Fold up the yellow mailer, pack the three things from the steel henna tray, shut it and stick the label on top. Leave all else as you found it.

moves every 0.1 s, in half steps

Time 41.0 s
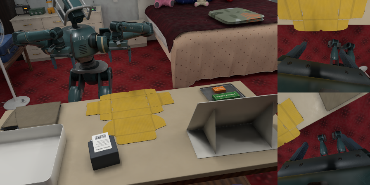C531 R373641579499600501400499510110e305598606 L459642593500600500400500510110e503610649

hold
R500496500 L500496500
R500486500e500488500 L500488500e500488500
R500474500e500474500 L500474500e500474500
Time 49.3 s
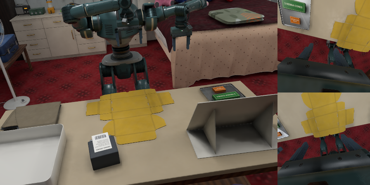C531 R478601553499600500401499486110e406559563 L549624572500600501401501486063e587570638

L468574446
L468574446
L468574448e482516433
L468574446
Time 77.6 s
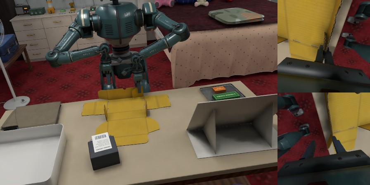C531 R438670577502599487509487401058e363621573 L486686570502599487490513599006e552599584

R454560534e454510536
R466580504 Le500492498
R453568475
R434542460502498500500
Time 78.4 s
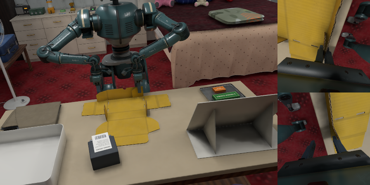C531 R423685569502599487511487401058e348618583 L486686570502599488490512599006e551598584

R527502459 L500502500500502502500
R535502461
R541502467
R542504474502502500497
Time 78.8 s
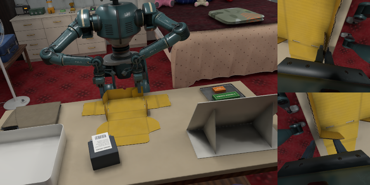C531 R430685561502599487510487401058e355619577 L486686570501599489489511599006e552598584

R538504489 L499500498
R536500505502500500490
R532498510
R529500507500500500485
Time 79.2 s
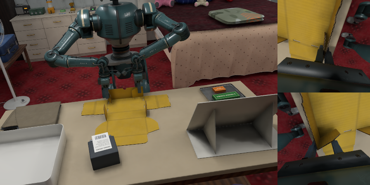C531 R437685561501599488510488401044e362622574 L486686570501599487491513599006e552598584

R523500506
R517500506500500500482
R515500506
R512500503500500500490
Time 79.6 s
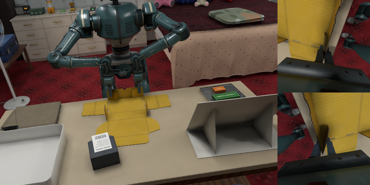C531 R441685562501599488510488401018e366624572 L486686569501599487489513599006e552598584

R508500502500500500491
R504500501500500500494
hold
hold
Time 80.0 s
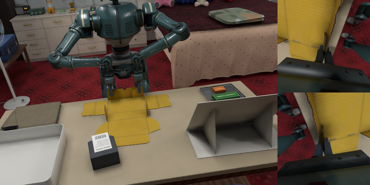C531 R442686563501599488510488401007e367624572 L486686569501599488489512599006e552598584

R503498497
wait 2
R501498494500498498513 L498500501500502500514
R500498494500498498527 L499498498500502500528
R490498491 L508498494
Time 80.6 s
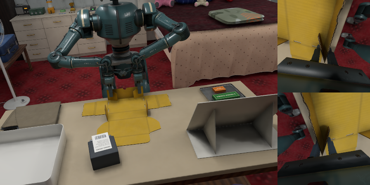C531 R442685562502599488510488401027e366624572 L486686569501599488490512599026e552598584

R482498489500500500523 L517498492500500500524
R476500490502500500500 L527500492
R470500490504500501511 L534500494502500500512
R465500491e471482509 L535500499
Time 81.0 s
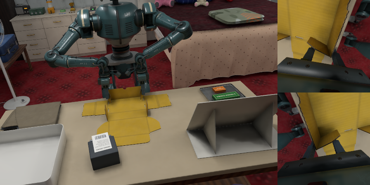C531 R436685560501599490510490401052e362622574 L492685568501599489490511599051e556597587

R467492493500500500504 L532498502502500500483
R478456496494500500500 L522482502
R496422493486500498500 L508466500500498498500
R521432468476500498500 L500460498502490499500
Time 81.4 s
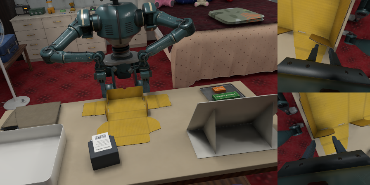C531 R433674558502598482510482402056e357616575 L496680568501599490488510599034e561594590

R534464447472500497500 L500460494504480499500
R528492454482500497500 L501464488504472499500
R510510476 L501468480507466498500e494480492
R503516482498500500500 L503476474507464498500e486486488
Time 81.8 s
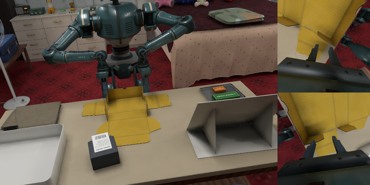C531 R437673549503596471510471405056e361616572 L496673564504600495466507594034e560590589

R504514478 L502482468507466498500e486492490
R504514478 L503492464507466498500e485500488
R503518482 L502498461507466498500e483504485
R501520490 L502502461506466500500e481504485
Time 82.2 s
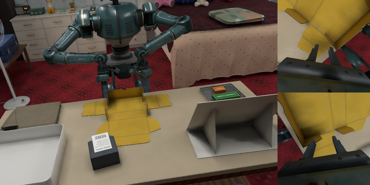C531 R438675545503596471510471405056e362617571 L496671556507600501443503582034e556589586

R499522496 L502506461506464500500e479506486
L502506461507464498500e477510486
R499520496 L502506459507466498500
L502506459507466498500
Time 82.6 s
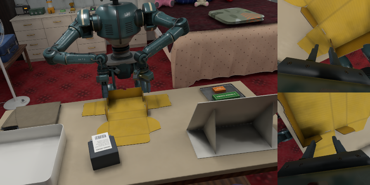C531 R438675545503596472510472405056e362617571 L497672548507599509423500564034e552591583

L502508459506466500500
L502506459504466499500
L500506459505466497500
L500506461507466498500
